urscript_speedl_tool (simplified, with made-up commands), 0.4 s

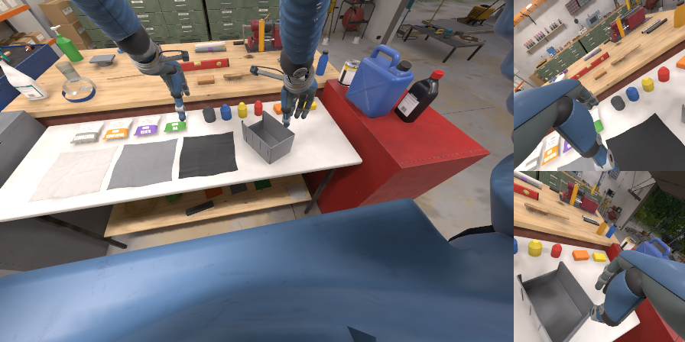R 142 455 609, 1 100 1, 46 -1 89, 46, tips 26 39 198, 37 110 200, 7 111 199, -22 112 194. L -319 432 673, 0 100 0, 19 0 -98, 154, tips 26 17 196, 37 -167 198, 7 -168 200, -22 -169 194. Camera 1473, 0 81 58, 100 0 0

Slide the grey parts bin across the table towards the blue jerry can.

right: speedl(in_tool([0.195, -0.107, 0.064, 0.00, 0.01, 0.68]), a=5)
right: rq_move(181)
right: set_thumb([0.000, -0.007, 0.001])
right: set_index([0.000, 0.005, 0.001])
right: set_middle([0.000, 0.003, 0.003])
right: set_ring([0.000, 0.000, 0.000])
left: speedl(in_tool([0.002, -0.001, 0.001, 0.00, 0.00, 0.00]), a=5)
left: rq_move(0)
left: set_thumb([0.000, 0.000, 0.000])
left: set_index([0.000, 0.000, 0.000])
left: set_middle([0.000, 0.000, 0.000])
left: set_ring([0.000, 0.000, 0.000])
